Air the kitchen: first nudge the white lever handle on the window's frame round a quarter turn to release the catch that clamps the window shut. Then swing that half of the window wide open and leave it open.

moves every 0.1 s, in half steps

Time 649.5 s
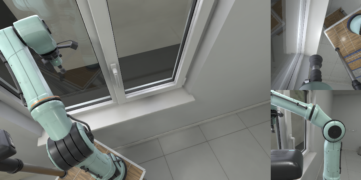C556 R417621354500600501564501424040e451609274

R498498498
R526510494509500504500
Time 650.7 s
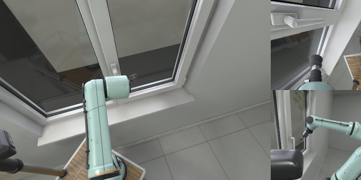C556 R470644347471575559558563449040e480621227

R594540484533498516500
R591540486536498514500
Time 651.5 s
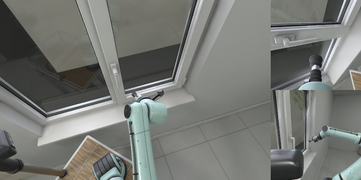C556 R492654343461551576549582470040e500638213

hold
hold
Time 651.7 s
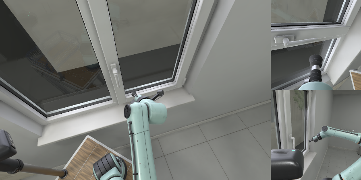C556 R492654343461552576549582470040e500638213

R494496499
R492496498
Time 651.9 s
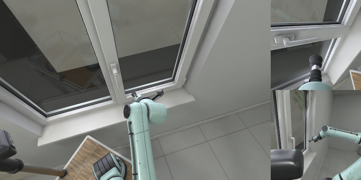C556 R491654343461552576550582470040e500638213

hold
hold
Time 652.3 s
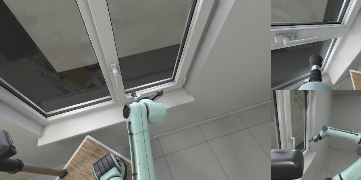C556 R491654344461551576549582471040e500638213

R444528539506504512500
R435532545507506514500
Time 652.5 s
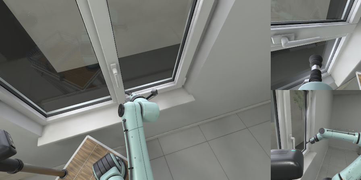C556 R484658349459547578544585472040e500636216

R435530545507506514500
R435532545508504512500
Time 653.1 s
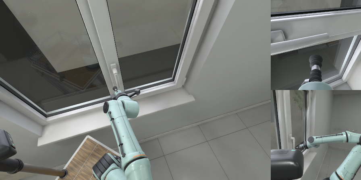C556 R463669365457534584529593477040e502628233

R455532572507506514500
R470526561506504512500
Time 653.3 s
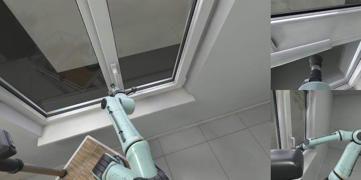C556 R459673373457530585524595479040e505625244

R486516544505502507500
R508508526506504501500
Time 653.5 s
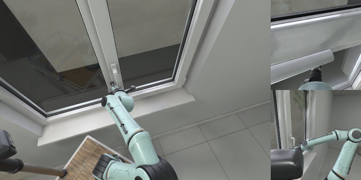C556 R459675377457527586521596480040e508625252

R527504516509506498500
R542500512511506498500
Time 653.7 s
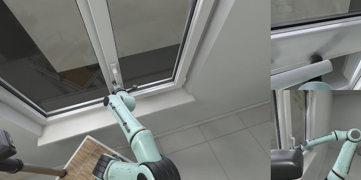C556 R461675378459524588522596483040e510626254

R549496511511506498500e537526498
R567490519509506498500e542530497
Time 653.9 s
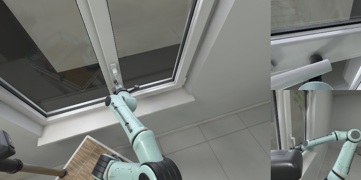C556 R465675380463522590523596486040e511627254

R572482525508504500500e544532498
R573472523510502500500
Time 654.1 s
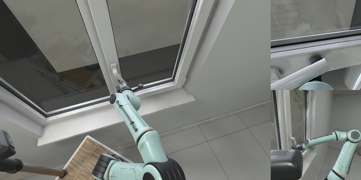C556 R472673382465519592523597488040e514629253

R573462521511502498500
R569450520511502498500
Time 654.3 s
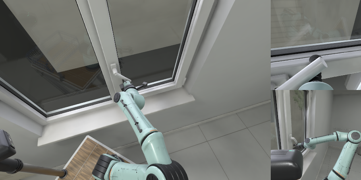C556 R478670384468516593524597492040e516631252

R564442517510502500500
R556436515508500500500
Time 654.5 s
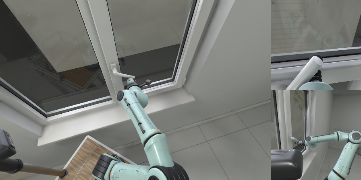C556 R483665385470512595524597495040e517632251

R548432513509500498500
R539432509509502498500
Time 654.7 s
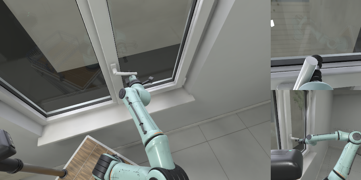C556 R486659386472509596525597499040e517632250

R530436505509502498500
R523442505507502497500
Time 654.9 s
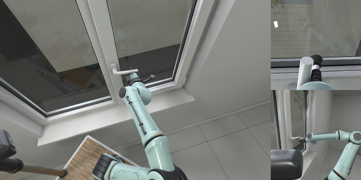C556 R488655387474505596526597502040e517632249

R520448502507502497500
R512462501
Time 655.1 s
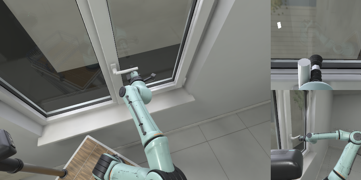C556 R489652387476502597527596505040e516632248

hold
R508478500
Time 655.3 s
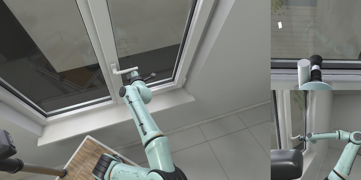C556 R489652387476502597527596505040e516632248

hold
R510482500
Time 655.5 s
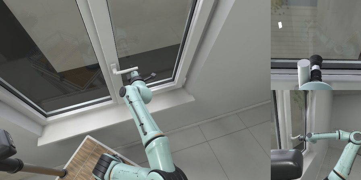C556 R489652387475502597526596505040e517632248

R524498503
R542512505496496501500
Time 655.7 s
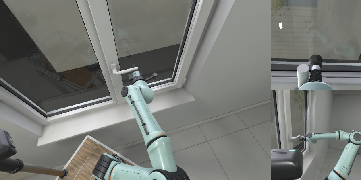C556 R493652388475501597526596505040e518633249

R549496509493496503500
R545464510495496503500
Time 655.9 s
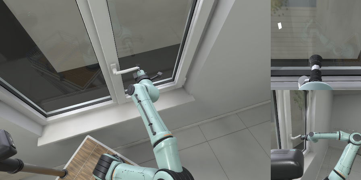C556 R498651389474503597525597504040e522636249

R521432507
R494414501500498502500
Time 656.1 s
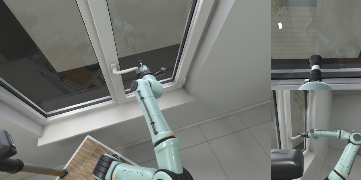C556 R500643390473503596524597504040e521636249

R466416496499500504500
R450428495
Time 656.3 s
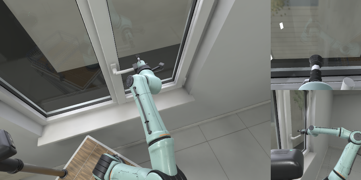C556 R496634390473503596523597503040e516631248

R444432495502498502500
R444432495
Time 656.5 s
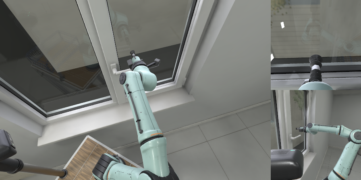C556 R490627389472502596522598504040e510627248

R446432496
R447436500500500502460
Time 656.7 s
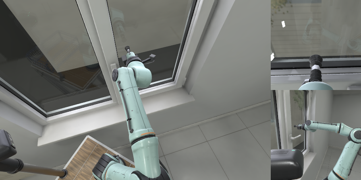C556 R484620389472502596522598504040e504624248

R458454513
R471472526
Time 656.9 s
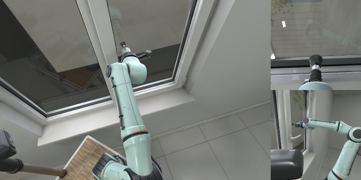C556 R480616391472503596521598503000e499621249

R484488527
R491496521
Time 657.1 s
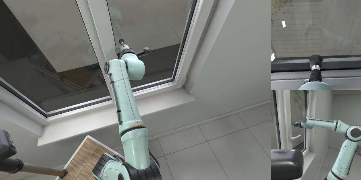C556 R479615394472503596521598503000e497619253

R495498511
hold
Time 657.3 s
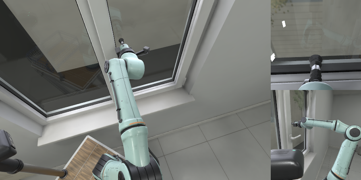C556 R479615395472502596521598504000e497619254

hold
R500498490500498500500
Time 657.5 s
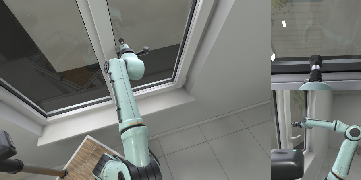C556 R479615395472502596521598504000e497619254

R503498476500496500500
R506498462500492500500
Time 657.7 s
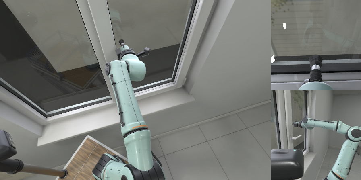C556 R480615392470502595521598505000e499620252

R508498457500490500500e529522463
R512498445498488500500e533530454
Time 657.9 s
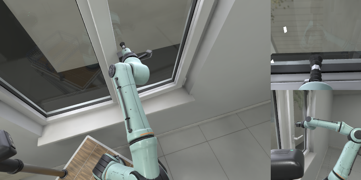C556 R481615386466501594520598506000e503623248

R519498435498486500500
R526498422500484500500
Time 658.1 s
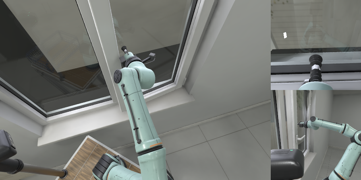C556 R484615379460502592520598507000e508628243

R532498415500482500500
R538498414498482500500
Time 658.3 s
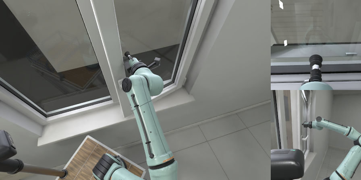C556 R488615369454501589520598509000e515635236

R540498415498482500500
R545498418498480502500
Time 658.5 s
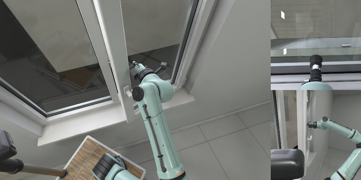C556 R493615360447502585519598510000e521643231

R547498420498480502500
R552498426498482500500e536564469
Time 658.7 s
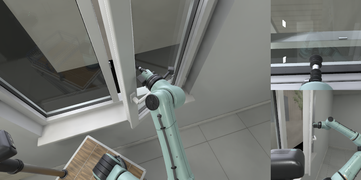C556 R499615351441502581518598511000e527651227

R554498426498482500500e532560476
R559498429500482500500e534560485
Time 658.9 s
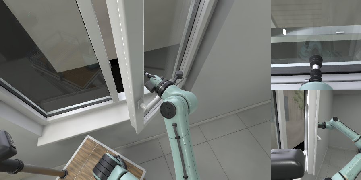C556 R505615343435502576517598512000e530658225

R561498432500482500500e532556493
R558498441500482500500e529548500
